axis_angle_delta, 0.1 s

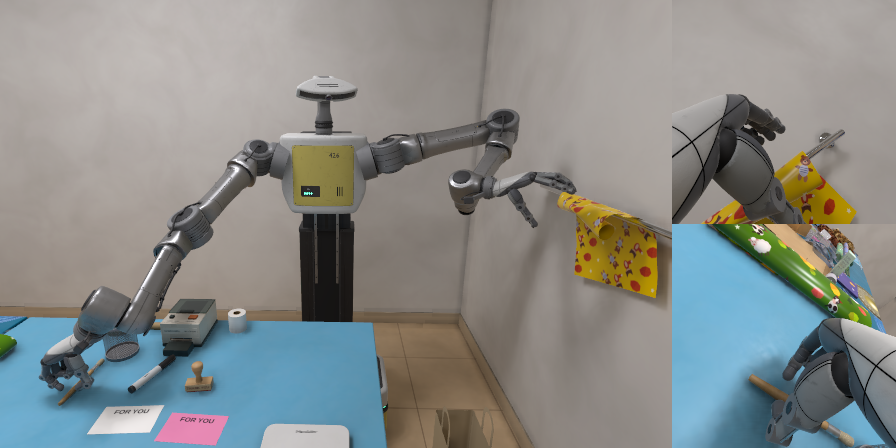R 750 -552 15, 0 0 -100, 0 -100 0, 15, tips 16 28 122, 18 72 123, 7 47 80, -11 43 71. L 499 610 395, 41 70 -58, -29 -50 -82, 104, tips 9 10 133, 25 -112 135, 7 -113 135, -11 -113 131. Camera 1478 88 635, -96 -3 -28, -3 100 0

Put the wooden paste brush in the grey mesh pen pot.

right position: 0.1 0.1 -1.4; rotation: -0.49 0.74 0.46 0.2; gripper: 1.4; thumb: 0.0 0.1 0.0; index: 0.0 0.0 0.0; middle: 0.0 0.0 0.1; ring: 0.0 0.0 0.0
left position: 0.0 0.0 0.0; thumb: 0.0 -0.1 0.0; index: 0.0 0.0 0.1; middle: 0.0 0.0 0.0; ring: 0.0 0.1 0.0
